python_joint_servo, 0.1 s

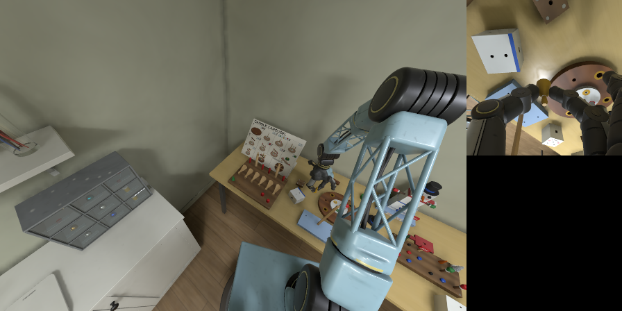R joints 11 42 3 111 -19 36 67, 621 -138 931, -15 -14 -98, 51 -86 5, 12, tips 0 -19 176, 30 95 176, 0 16 178, -30 95 176. Torso joints 608. Base. Camera 17 223 1759, 66 17 -74, 25 -97 0
arm.servo_j([0.199, 0.726, 0.046, 1.945, -0.340, 0.627, 1.163])
arm.gripper.move(0.012)
arm.move_thumb(0.000, -0.019, 0.176)
arm.move_index(0.030, 0.095, 0.176)
arm.move_middle(0.000, 0.016, 0.178)
arm.move_ring(-0.030, 0.095, 0.176)
torso.move(0.608)
base.move(0.000, 0.000, 0.000)

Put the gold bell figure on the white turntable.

arm.servo_j([0.298, 0.738, 0.057, 1.927, -0.441, 0.593, 0.962])
arm.gripper.move(0.000)
arm.move_thumb(0.000, -0.011, 0.173)
arm.move_middle(0.000, 0.004, 0.173)
arm.move_ring(-0.030, 0.096, 0.176)
